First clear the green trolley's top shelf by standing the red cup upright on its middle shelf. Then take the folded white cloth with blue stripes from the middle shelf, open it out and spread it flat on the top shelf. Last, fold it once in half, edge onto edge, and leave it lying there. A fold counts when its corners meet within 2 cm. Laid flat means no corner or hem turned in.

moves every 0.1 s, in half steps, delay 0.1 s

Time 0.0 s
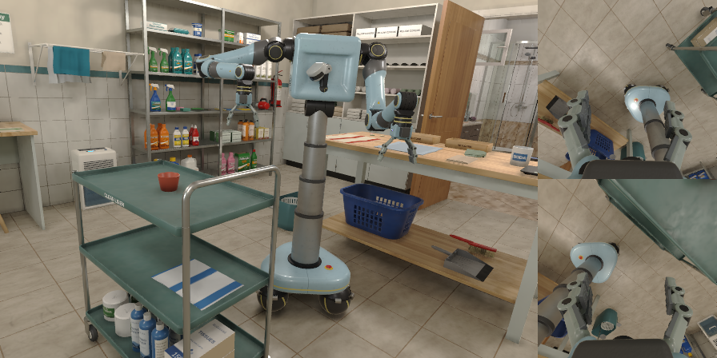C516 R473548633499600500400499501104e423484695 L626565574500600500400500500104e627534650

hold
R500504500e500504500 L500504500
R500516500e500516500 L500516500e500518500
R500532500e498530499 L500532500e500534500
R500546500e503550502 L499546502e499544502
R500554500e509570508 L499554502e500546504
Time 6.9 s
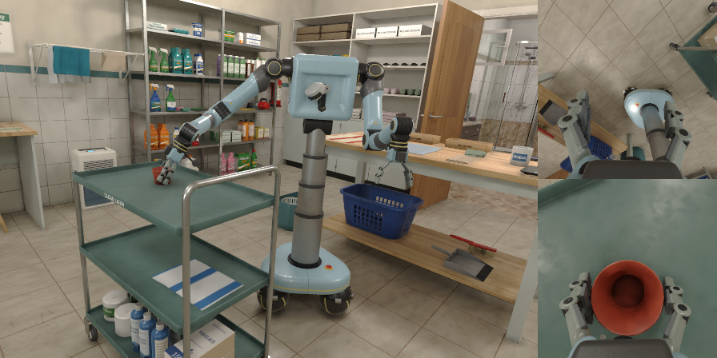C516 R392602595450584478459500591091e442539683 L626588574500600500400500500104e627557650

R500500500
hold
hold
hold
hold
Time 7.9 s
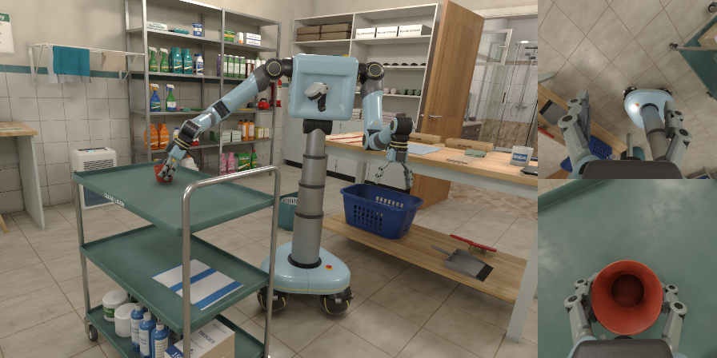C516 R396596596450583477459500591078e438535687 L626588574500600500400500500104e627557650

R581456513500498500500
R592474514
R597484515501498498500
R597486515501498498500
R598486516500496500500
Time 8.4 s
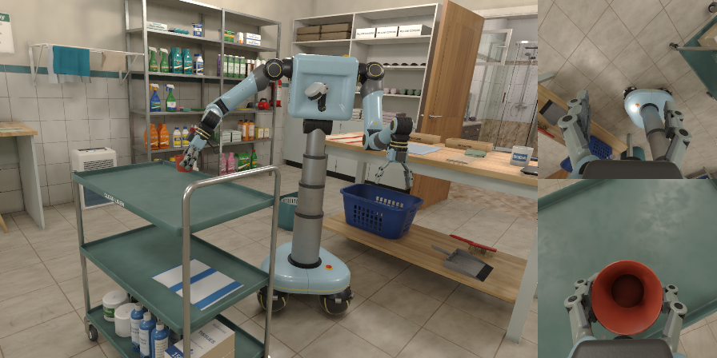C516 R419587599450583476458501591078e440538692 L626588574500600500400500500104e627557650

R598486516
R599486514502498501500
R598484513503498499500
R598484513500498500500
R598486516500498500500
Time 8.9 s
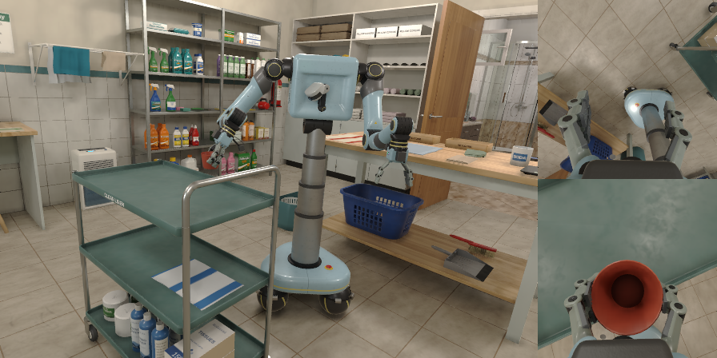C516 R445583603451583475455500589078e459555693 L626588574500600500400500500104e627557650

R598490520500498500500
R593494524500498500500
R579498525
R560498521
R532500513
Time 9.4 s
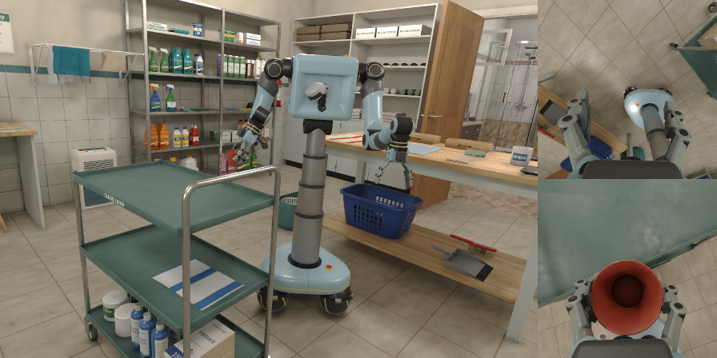C516 R468581608451583474453500589078e486567695 L626588574500600500400500500104e627557650

R510500504
hold
hold
hold
R500502500 L502502501
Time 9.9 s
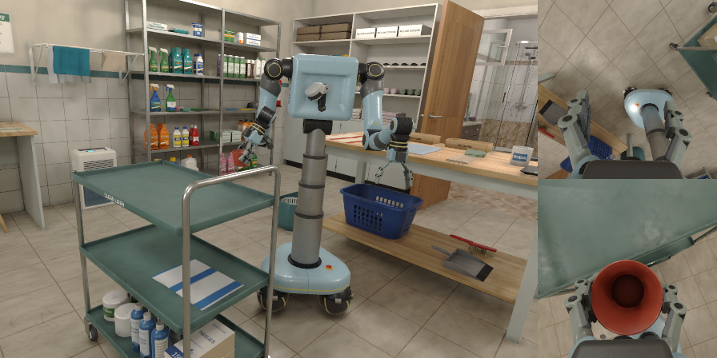C516 R472581609451583474454500589078e494568696 L626588574500600500400500500104e627557650

R500510500e499510502 L500510500e500510500
R500518500500498500500e499518502 L499518502e500520500
R500524500e497526501 L499524502e500528500
R500528500e498532499 L500528500e501532498
R501536503e500538500 L500536500e501540498
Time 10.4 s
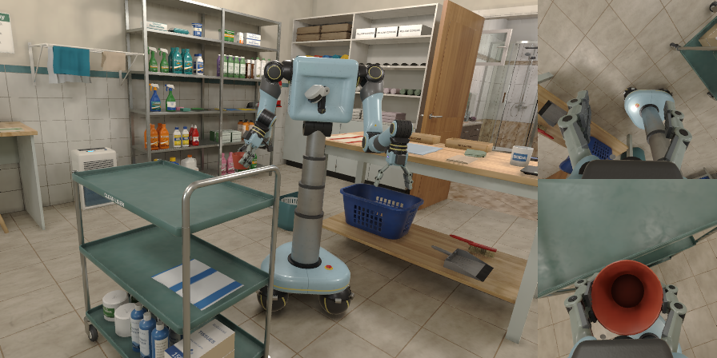C516 R472585609451583474453500588078e494571696 L626592574500600500400500500104e627561650

R502542501e500542500 L500542500e500544500
R500550500e501542503 L500548500e500546500
R500552500e501542503 L500552500e499546502
R499548502e501542503 L499550502e499546502
R499544502e500542500 L499546502e500544500
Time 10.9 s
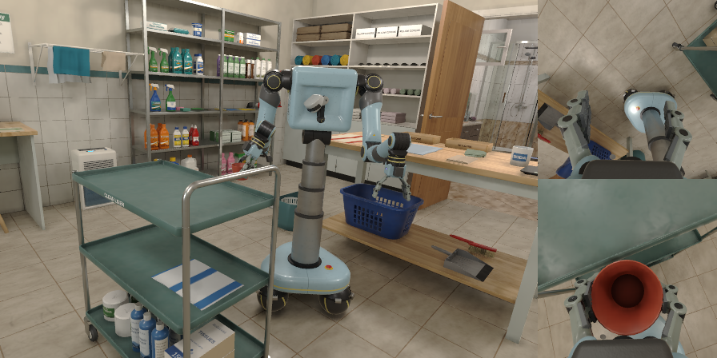C516 R472599610451584474453500588078e494585697 L626606574500600500400500500104e627575650

R500540500e498542499 L500542500e501544498
R500540500e499542497 L500542500500500500500e501544498
R500540500e499542497 L502546501e500544500
R500540500e499542497 L501546503502500501500e500544500
R502540501e499542497 L500550504503500499500e500544500
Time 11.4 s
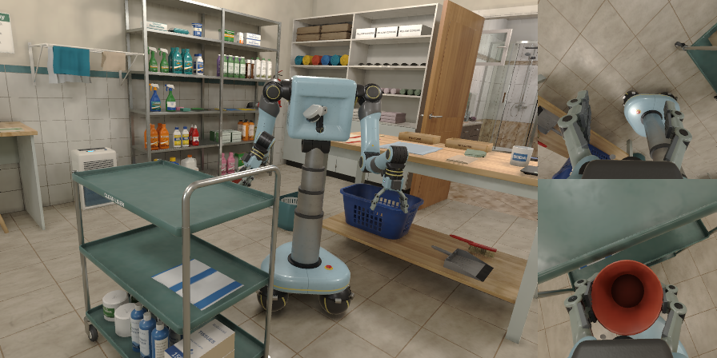C516 R472610610451583474453500588078e493594697 L626617574500600500400500500104e627585650

R501542503e500542500 L500554504503500499500e499546502
R499542502e498542499 L500554504503500499500e500546500
R500542500e498542499 L501554506503500499500e502546501
R500540500e499542497 L501552506503500499500e502546501
R500542500e499542497 L500556507504500500500e501546503
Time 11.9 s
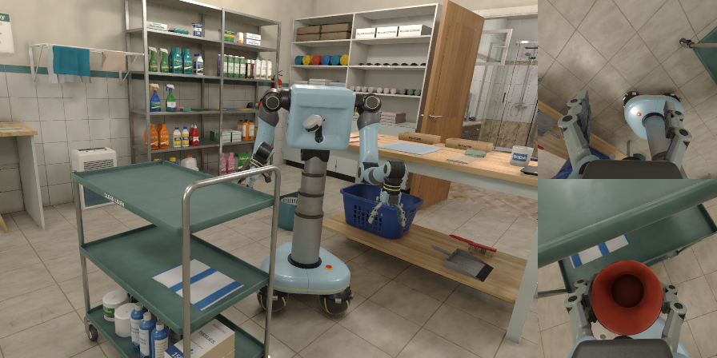C516 R472623610451583474453500588078e493608697 L626633575500600503400500500104e627600651

R499542502e498542499 L499554506e502546501
R501540503e499542497 L500552504503500499500e502546501
R501542503e499542497 L500556507504500500500e501548503
R500544500e499542497 L500562507504500500500e501548503
R500542500502500501500e498542496 L500558507504500500500e501548503
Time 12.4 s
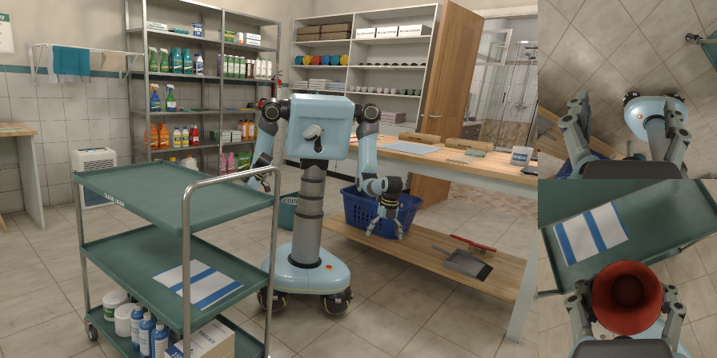C516 R472633610451584474453500588078e493617697 L626647577500600506400500500104e627611651

R500542500e498542496 L499556509504500500500e501548503
R500542500e497540501 L499560509e500548504
R500540500e496538500 L499558509504500500500e500546504
R500538500e496538500 L499554509504500500500e499546502
R500540500e496540500 L502556508504500500500e501546503
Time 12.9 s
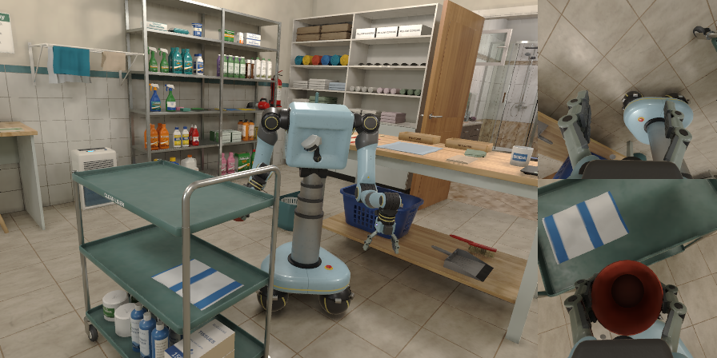C516 R472645610451584475453499588078e492628697 L626664579499599510400499500104e627624651

R502540501e496540500 L501558510504500500500e501548503
R502540501e496540500 L501560510504500500500e499548502
R500542500e494540501 L500560512506500499500e498548503
R500540500e494540501 L500558512506500499500e498548503
R500540500e496540500 L500560512504500500500e501548503
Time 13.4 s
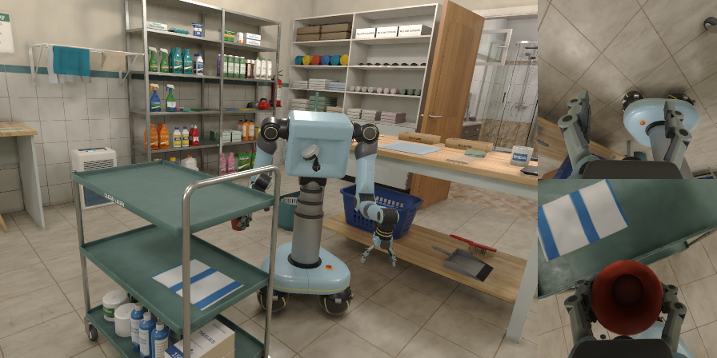C516 R472657610451584475453499588078e491642697 L626681582500599515400500500104e627639652

R500538500e494540499 L500558512504500500500e501548503
R500540500e493538500 L500560512506500499500e501548503
R499538502e493538500 L500558512506500499500e499546502
R500534500e492538498 L500550512504500500500e501546503
R500526500498500499500e491538495 L501540510504500500500e502544501
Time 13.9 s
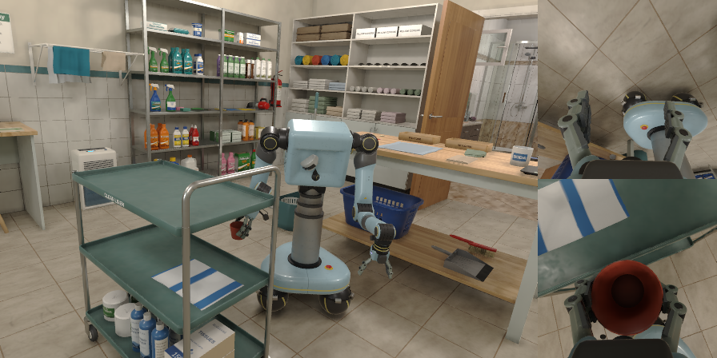C516 R472668610451584475453499588078e490652697 L626698585500598520400500500104e627652653

R500518500e493528496 L500530507e502532501
R500510500e498514499 L499520506502500501500e501518503
R500504500e501504498
L501504503
R500502500
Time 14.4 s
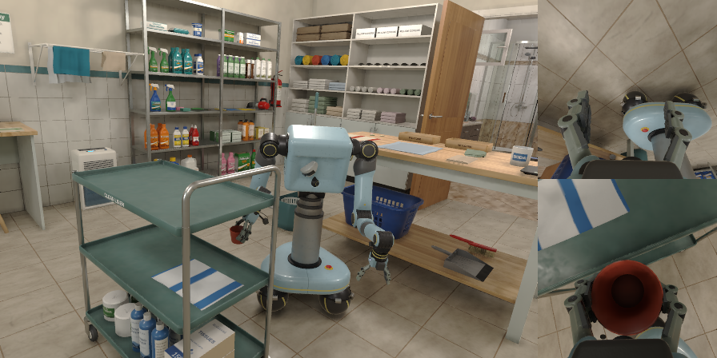C516 R472671609451583474453500588078e489656696 L626703586499598522400499500104e627657653

hold
hold
E534500
hold
hold
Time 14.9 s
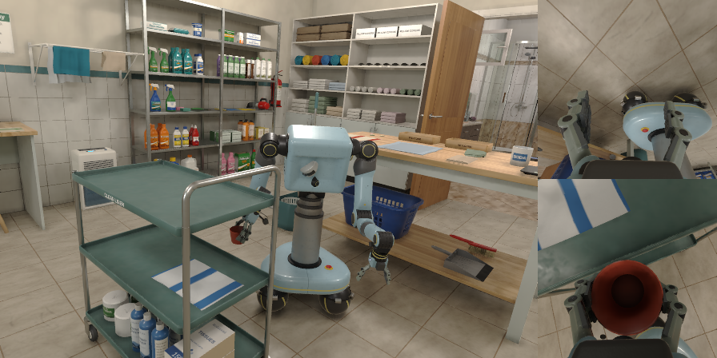C516 R472672609452584474453500588078e489656696 L626703587499598522400499500104e627657654

hold
L500500500
hold
E501499
E504486
E510459
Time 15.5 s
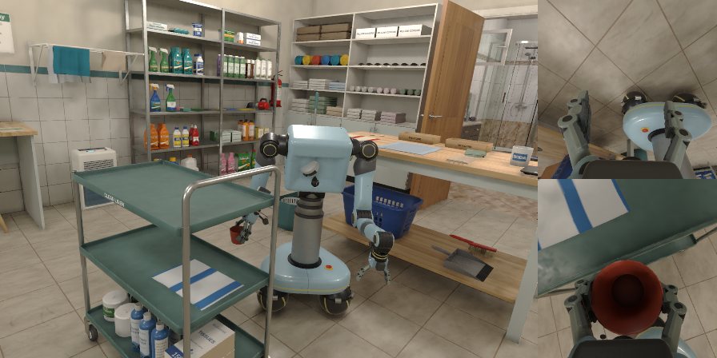C516 R472672609452584474453500588078e489656696 L626703587499598522400499500104e627657653

E517430
E520415
E519423
E512450
hold
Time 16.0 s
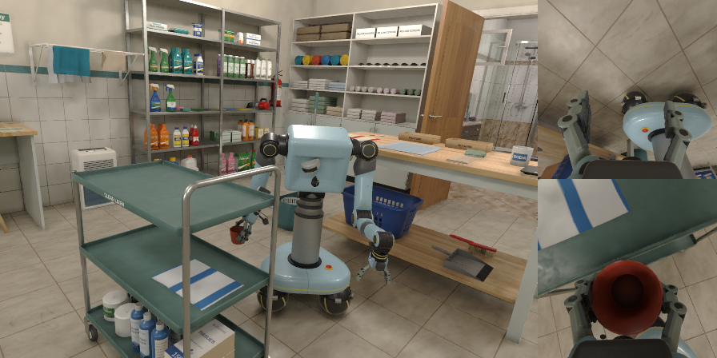C516 R472672609452584474453500588078e489656696 L626704587499598522400499500104e627657653

hold
hold
hold
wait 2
R473502499500508500500
R443504495500516500500
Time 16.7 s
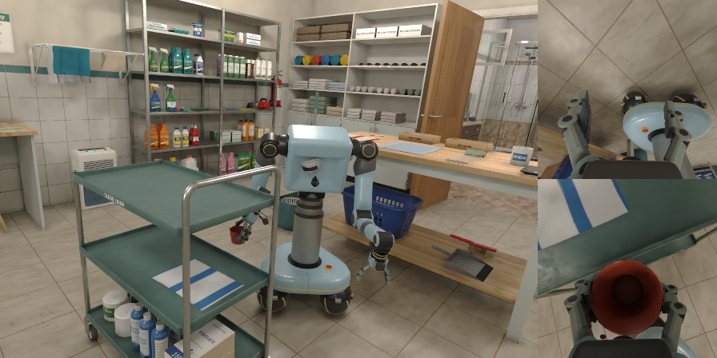C516 R472672609451584474453500589078e484655695 L626704587499598522400499500104e627657653

R419506491500522500500
R405506491500526500500
R395506493500528500500
R395506493500528500500
R397506492500528500500
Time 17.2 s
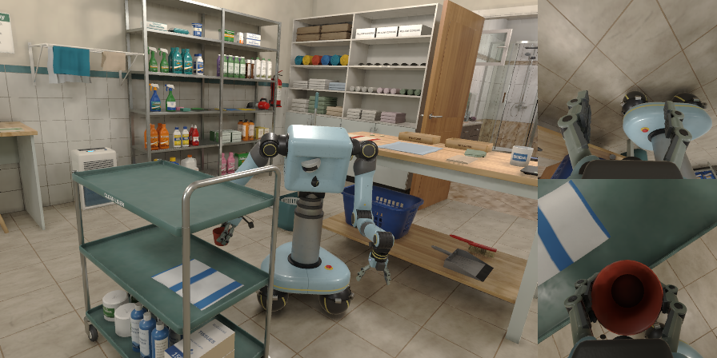C516 R447674607446583486475500597078e445634687 L626704587499598522400499500104e627657653

R397506492500528500500
R395508490499528499500
R397508489499528499500
R398510487500528500500
R398510487499528501500
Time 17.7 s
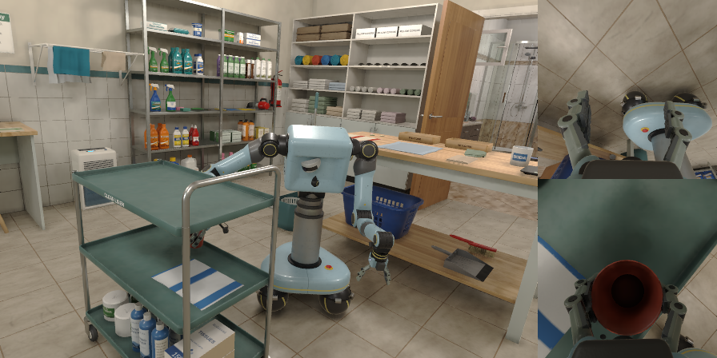C516 R418676604445584501502500600078e432617680 L626704587499598522400499500104e627657653

R398510487499528501500
R404512490500526503500
R425520494500518503500
R450528496499510501500
R475528500
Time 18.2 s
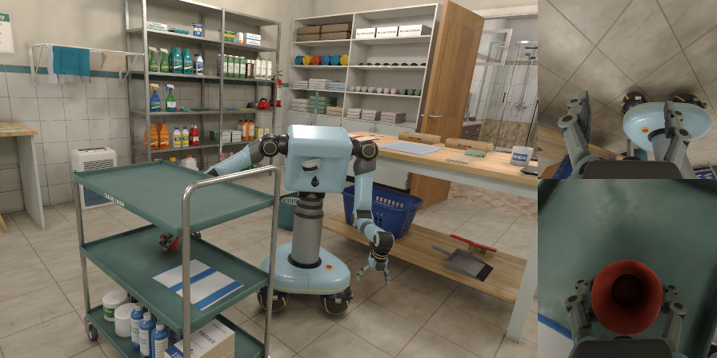C516 R393680602447584514526500597078e434621672 L626704587499598522400499500104e627657653

R490524502
R499514501501498501500
hold
hold
R503504500500500500513
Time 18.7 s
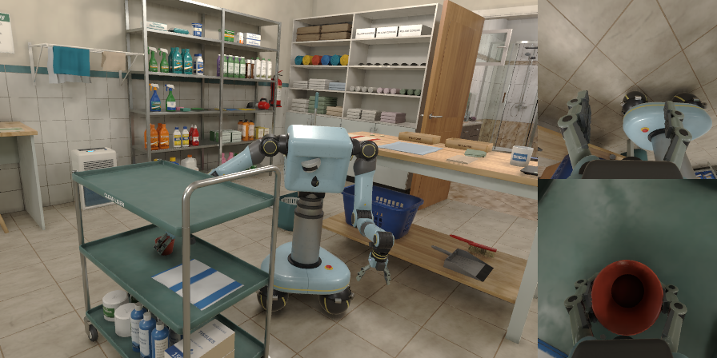C516 R391684602447583514526500596078e435623671 L626704587499598522400499500104e627657653

hold
hold
hold
hold
hold
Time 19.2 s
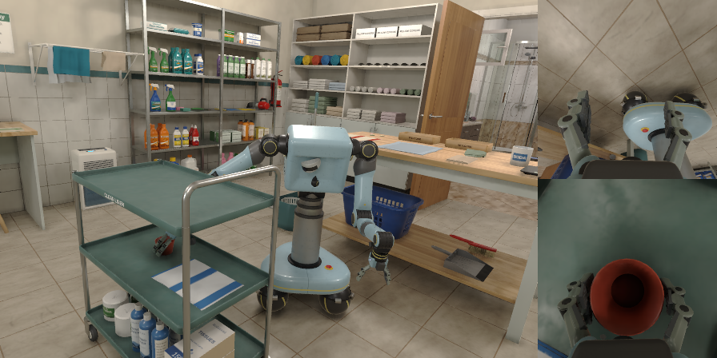C516 R391685602447583514527500596100e436623671 L626704587499597522400499500104e627657653

R525488494
R551476488
R572468481
R580466478501498499500
R566474472501490496500
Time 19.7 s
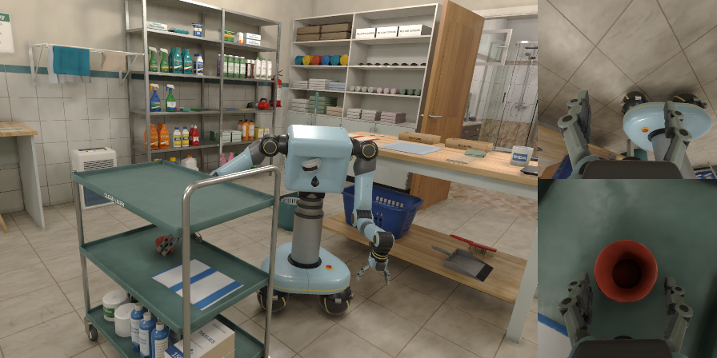C516 R403679599447583514526500597104e438627670 L626704587499597522400499500104e627657653

R542486468503482491494
R522498466504474487500
R511504466505470486493
R507506467505468486500
R507506467504468484497
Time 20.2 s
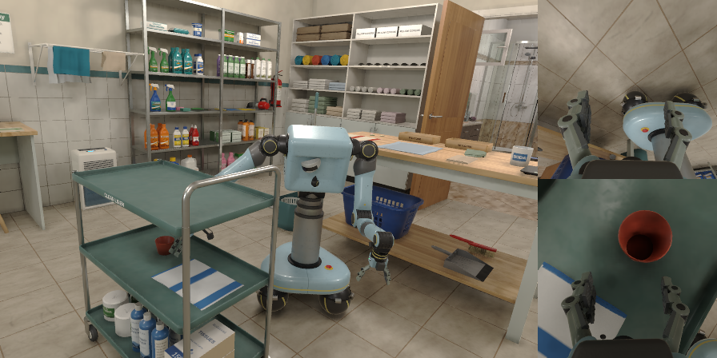C516 R411678590453588507505495600095e441629666 L626704587499598522400499500104e627657653

R505504466504468484500
R505504466504468484496
R507504467504468484500
R507502467504468484500
R507502467504468484500
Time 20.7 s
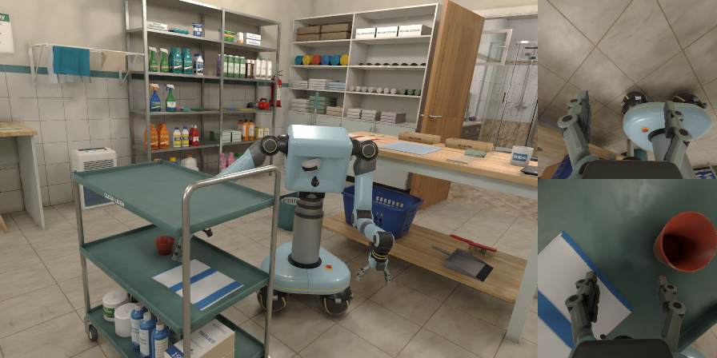C516 R413679581466594499473492596087e441629660 L626704587499598522400499500104e627657653

R507504467503468486496
R507504467503468486500
R507504467503468486500
R507502467504468487500
R508502469505468486496
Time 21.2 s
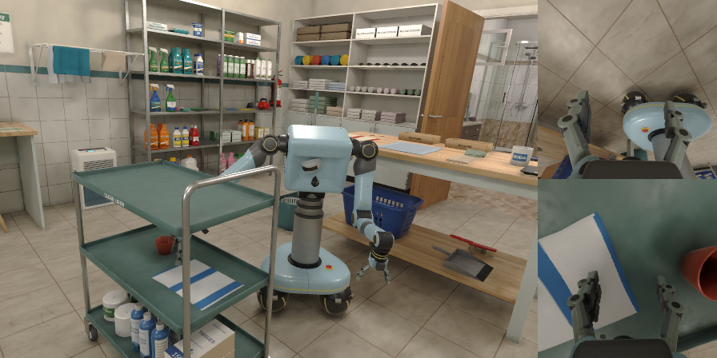C516 R415681572481598494445494583083e444629652 L626704587499598522400499500104e627657653

R507502467504470484500
R505502469503470486500
R505502474503474489500
R505500480503480491500
R503500489501488496500
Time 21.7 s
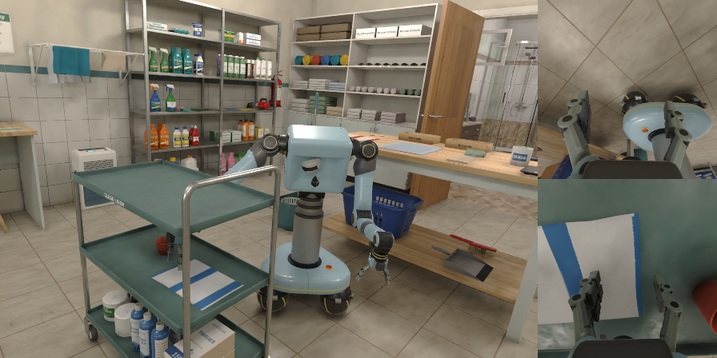C516 R416682564496600495424500565079e448627640 L626704587499598522400499500104e627657653

hold
hold
hold
R503512506499502499500
R506524511497502497500
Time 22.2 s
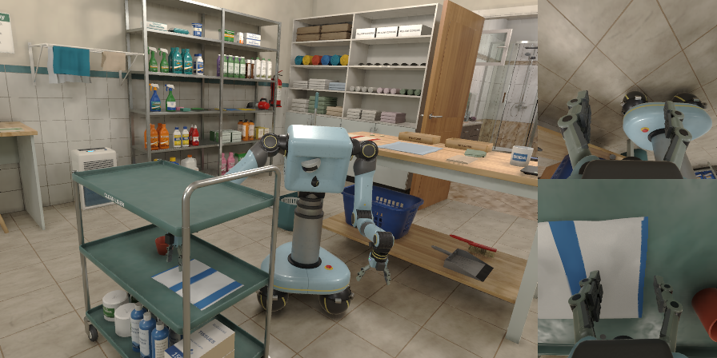C516 R417683564498600495422501563079e448627640 L626704587499597522400499500104e627657653

R504530513497502497500
R504528513497500497500
R503516508
R501506504500500497497
hold
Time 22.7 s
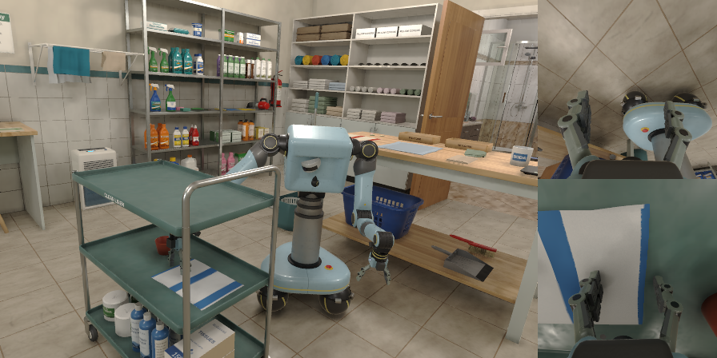C516 R417687566499600493422503563078e448628643 L626704587499598522400499500104e627657653

hold
hold
hold
R510504496499502499485
R515502493497500497469
R520502488497500494500
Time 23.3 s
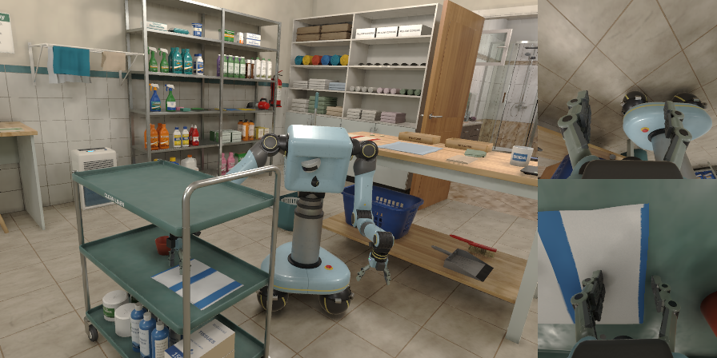C516 R418687565499600493422503563062e448629643 L626704587499598522400499500104e627657653

R520502486497500494490
R520504486497500494490
R518504487496500496490
R517504488496500496463
R518506487497500497460
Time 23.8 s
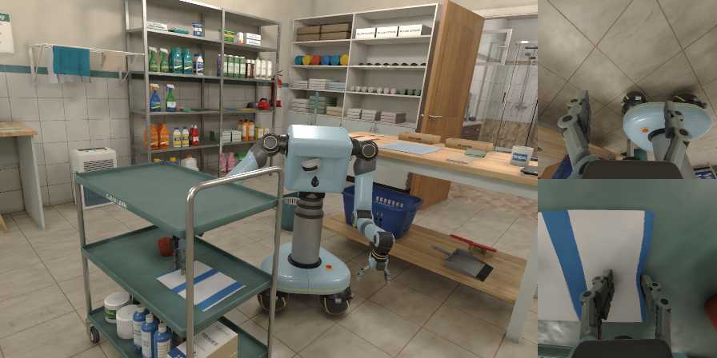C516 R422687562501600492422506563034e450629641 L626704587499598522400499500104e627657653

R517506486499500499490
R514506488500500497490
R510506493500500497490
R506506497500500500490
R503506500500500500490
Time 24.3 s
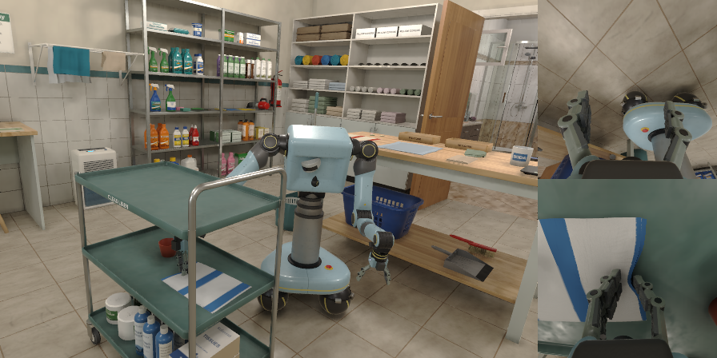C516 R425687560503600491422508563016e452630639 L626704587499598522400499500104e627657653

R501508501500500500492
R501508501500502500492
R501508501501502501493
R503510503501500501494
R503512503501498501495
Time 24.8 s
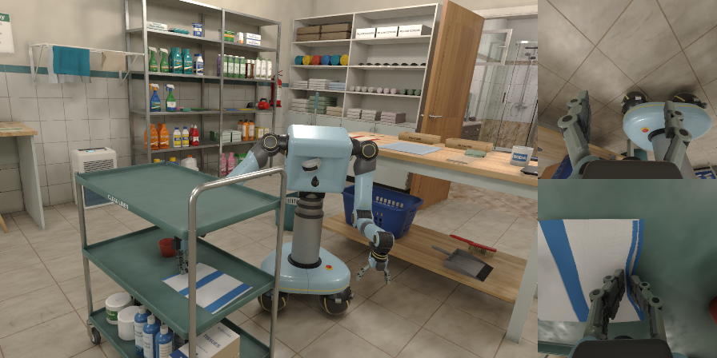C516 R425686559502599490423508563009e451630640 L626704587499598522400499500104e627657653

R503514503503500500495
R503512503503500500495
R503514503503500500495
hold
hold
R503504503
